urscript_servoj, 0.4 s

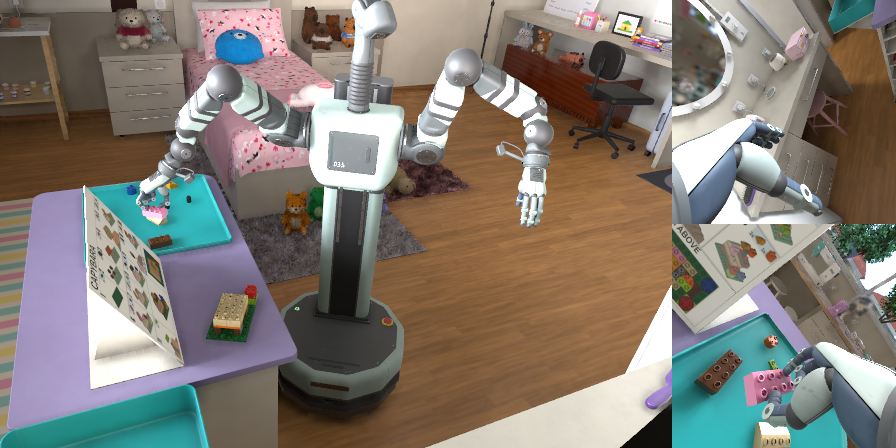R joints 134 17 -71 129 -38 24 2, 275 -561 877, 1 -3 -100, 55 -84 3, 16, tips 13 20 91, 14 58 92, 5 38 54, -8 36 47. L joints 154 3 -86 121 -71 -20 -37, 324 458 1041, 0 0 -100, -100 0 0, 81, tips 13 10 103, 18 -89 104, 3 -90 105, -11 -90 102. Torso joints 662. Base. Camera 1516 100 1688, -84 -8 -53, -14 99 6
servoj([2.3355, 0.2947, -1.2463, 2.2472, -0.6697, 0.4244, 0.0308]) # right
rq_move(205) # right
set_thumb([0.013, 0.020, 0.091]) # right
set_index([0.014, 0.058, 0.092]) # right
set_middle([0.005, 0.038, 0.054]) # right
set_ring([-0.008, 0.036, 0.047]) # right
servoj([2.6879, 0.0544, -1.5026, 2.1173, -1.2358, -0.3500, -0.6443]) # left
rq_move(0) # left
set_thumb([0.013, 0.010, 0.103]) # left
set_index([0.018, -0.089, 0.104]) # left
set_middle([0.003, -0.090, 0.105]) # left
set_ring([-0.011, -0.090, 0.102]) # left
set_torso([0.662])
set_base([0.000, 0.000, 0.0000])

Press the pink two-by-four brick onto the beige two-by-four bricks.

servoj([2.2636, -0.0943, -0.9867, 2.3389, -0.5082, 0.4338, 0.3939]) # right
rq_move(217) # right
set_thumb([0.014, 0.022, 0.090]) # right
set_index([0.015, 0.055, 0.091]) # right
set_middle([0.005, 0.037, 0.057]) # right
set_ring([-0.008, 0.035, 0.050]) # right
servoj([2.6891, 0.0558, -1.5036, 2.1169, -1.2365, -0.3516, -0.6451]) # left
set_base([0.000, 0.000, -0.0003])
